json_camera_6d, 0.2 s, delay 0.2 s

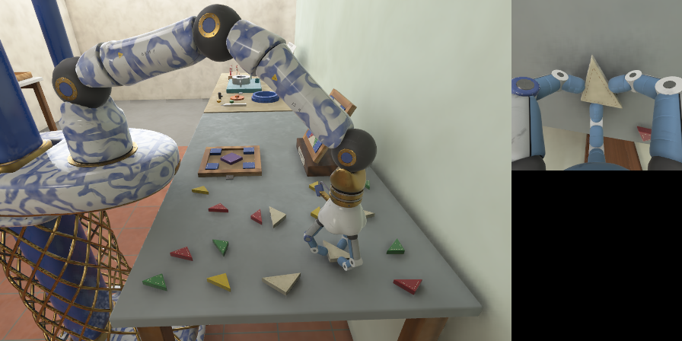R 172 185 605, 1 87 48, 98 8 -18, 31, tips 0 -24 132, 21 12 132, -20 11 132. Base. Camera 470, -1 -87 -49
{"arm": {"position": [0.172, 0.185, 0.605], "rotation": [0.197, -0.477, 0.857, 0.980, 0.084, -0.178], "gripper": 0.031, "thumb": [0.000, -0.024, 0.132], "index": [0.021, 0.012, 0.132], "middle": [-0.020, 0.011, 0.132]}, "base": [0.000, 0.000, 0.000]}

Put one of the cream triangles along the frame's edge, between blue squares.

{"arm": {"position": [0.149, 0.130, 0.641], "rotation": [0.314, -0.463, 0.829, 0.949, 0.138, -0.283], "gripper": 0.028, "thumb": [0.000, -0.023, 0.131], "index": [0.019, 0.011, 0.131], "middle": [-0.018, 0.011, 0.131]}, "base": [0.000, 0.000, 0.000]}
